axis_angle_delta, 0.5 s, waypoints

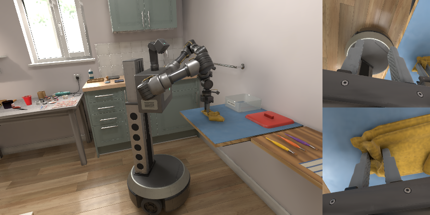R 419 66 16, 0 1 -100, 56 -83 -1, 22. L 409 300 161, 0 0 -100, 51 -86 0, 42. Base. Camera 462 -1333 531, -26 91 -32, 96 25 -7

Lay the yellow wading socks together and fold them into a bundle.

right position: 0.7 -1.1 -0.5; rotation: -0.98 0.22 0.00 0.5; gripper: 0.7
left position: 0.1 0.0 0.0; rotation: 0.17 0.98 0.06 0.1
